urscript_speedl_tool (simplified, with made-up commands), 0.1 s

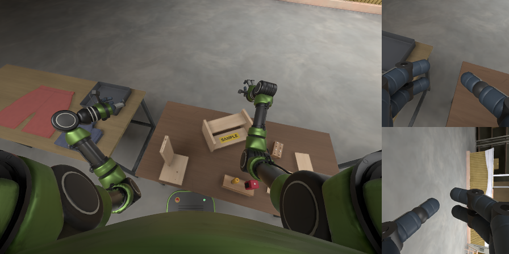R 349 630 659, 1 37 93, 7 -93 37, 13, tips 0 -16 146, 12 14 146, -12 14 146. L -369 529 449, 0 51 86, 100 0 0, 36, tips 0 27 145, 12 -26 147, -12 -26 147. Base. Head 0 60. Camera 1013, 0 87 50, 100 0 0

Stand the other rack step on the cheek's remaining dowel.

right: speedl(in_tool([-0.209, -0.024, -0.023, 0.01, 0.09, -0.70]), a=5)
right: rq_move(228)
right: set_thumb([0.000, 0.000, 0.000])
right: set_index([0.000, 0.000, 0.000])
right: set_middle([0.000, 0.000, 0.000])
left: speedl(in_tool([0.000, 0.000, 0.000, 0.00, 0.00, 0.00]), a=5)
left: rq_move(183)
left: set_thumb([0.000, 0.000, 0.000])
left: set_index([0.000, 0.000, 0.000])
left: set_middle([0.000, 0.000, 0.000])
set_base([0.000, 0.000, 0.00])
set_head([0.00, 0.00])
